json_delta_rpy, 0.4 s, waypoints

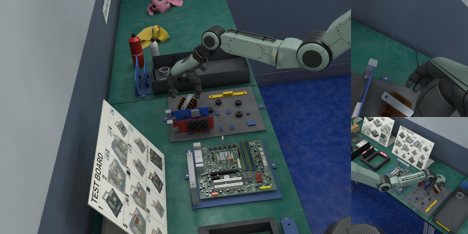R 781 -231 76, 0 0 -100, 98 -18 0, 70, tips 19 12 148, 31 101 150, 8 100 149, -14 48 80. Base. Camera 490 1070 991, 20 -77 -61, -98 -16 -12

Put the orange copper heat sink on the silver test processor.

{"arm": {"position": {"x": 0.1, "y": 1.5, "z": -38.8}, "rotation": {"roll": -0.3, "pitch": -0.3, "yaw": 0.0}, "grip": 0.61, "thumb": {"thumb_x": 0.1, "thumb_y": -0.1, "thumb_z": 0.0}, "index": {"index_x": 0.0, "index_y": -0.1, "index_z": 0.0}, "middle": {"middle_x": 0.0, "middle_y": 0.1, "middle_z": 0.0}, "ring": {"ring_x": 0.0, "ring_y": 0.2, "ring_z": -0.8}}, "base": {"forward": 0.2, "left": 0.0, "turn_left": 0.0}}
